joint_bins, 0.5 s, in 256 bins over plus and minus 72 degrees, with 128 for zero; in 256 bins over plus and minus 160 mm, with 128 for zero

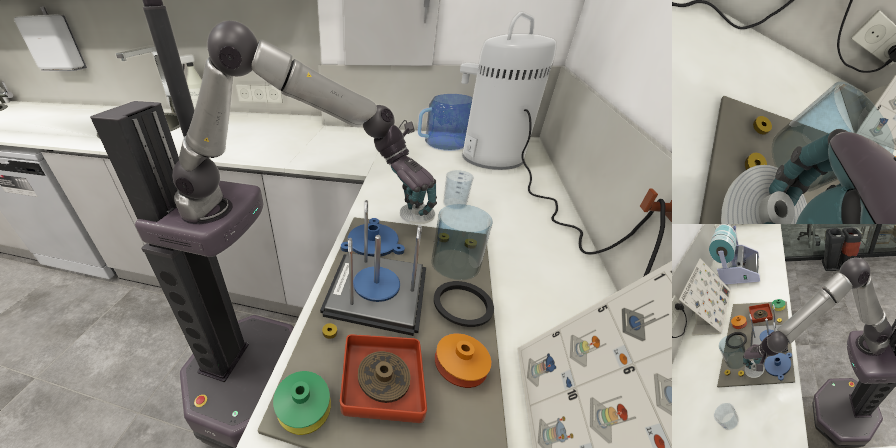R joints -5 31 21 91 -57 43 80, 626 130 96, 2 -1 -100, 93 -37 2, 20, tips 16 29 124, 23 64 125, 6 63 125, -10 40 59, -21 39 54. Torso joints 725. Base. Camera 689 -626 567, -29 76 -57, 94 33 -5

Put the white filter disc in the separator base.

138 113 133 115 145 153 113 12 129 131 126 128 126 127 128 126 126 127 129 127 128 129 127 128 128 128 128
